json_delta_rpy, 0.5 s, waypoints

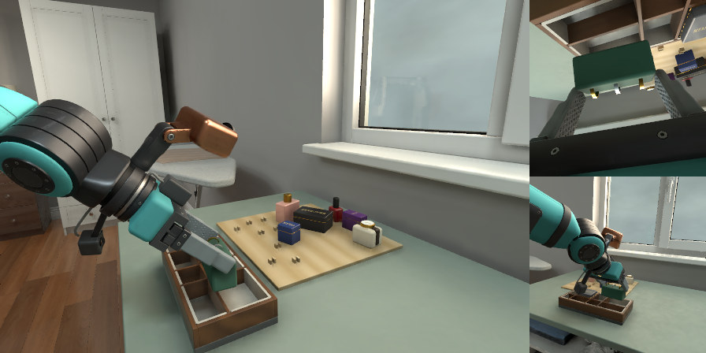R 709 -70 110, 73 10 -68, -13 99 0, 83. Camera 685 -452 297, 24 94 -23, 97 -26 -3

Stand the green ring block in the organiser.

{"arm": {"position": {"x": -24.2, "y": -11.4, "z": -17.2}, "rotation": {"roll": 0.0, "pitch": 0.0, "yaw": 5.0}, "grip": 0.66}}
